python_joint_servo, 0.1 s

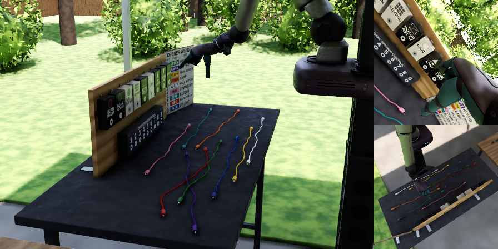R joints 13 38 -14 118 -37 -41 7, 562 -161 271, 36 -22 -91, 92 22 32, 72, tips 15 -12 123, 15 106 124, 6 44 74, -10 40 66, -21 39 60. Torso joints 902. Base. Camera 82 1642 645, 26 -92 -31, -96 -27 0
arm.servo_j([0.234, 0.668, -0.250, 2.063, -0.647, -0.710, 0.114])
arm.gripper.move(0.072)
arm.move_thumb(0.015, -0.012, 0.123)
arm.move_index(0.015, 0.106, 0.124)
arm.move_middle(0.006, 0.044, 0.074)
arm.move_ring(-0.010, 0.040, 0.066)
arm.move_little(-0.021, 0.039, 0.060)
torso.move(0.902)
base.move(0.000, 0.000, 0.000)

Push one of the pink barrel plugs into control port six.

arm.servo_j([0.214, 0.778, -0.226, 2.038, -0.325, -0.788, -0.223])
arm.move_middle(0.006, 0.044, 0.075)
arm.move_little(-0.022, 0.039, 0.060)
torso.move(0.903)
